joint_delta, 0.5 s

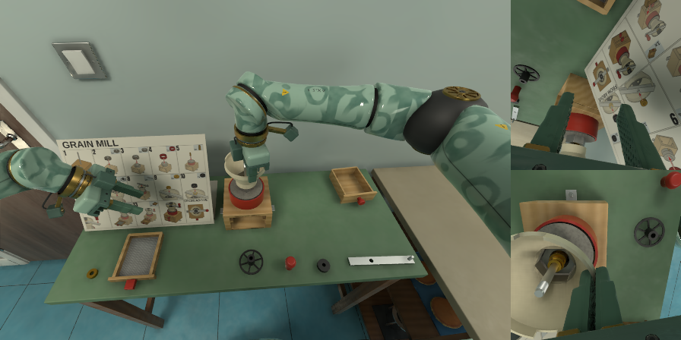R joints 92 14 -92 87 -125 104 117, 471 -20 1044, 0 1 -100, -97 -23 -1, 3. L joints 72 70 -86 101 -85 60 -74, 454 282 985, 15 -58 -80, 97 25 0, 44. Torso joints 402. Base. Camera 125 -5 1438, 68 -5 -73, -7 -100 0

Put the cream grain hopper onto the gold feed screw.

R488501498499494486500497 B500500500
